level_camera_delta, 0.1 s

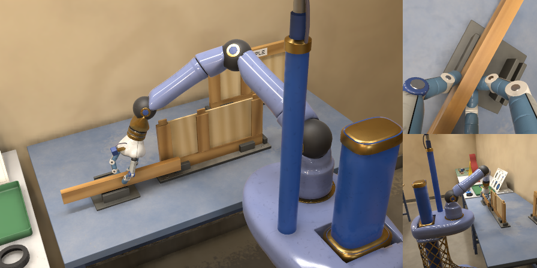R -307 1028 1336, -37 91 -17, -43 0 90, 15, tips 0 -21 147, 9 9 144, -10 9 144. Base. Camera 1106, -3 55 84, 100 5 0

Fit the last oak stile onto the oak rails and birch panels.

R501483500500500500485t500513495i498492498m502493498
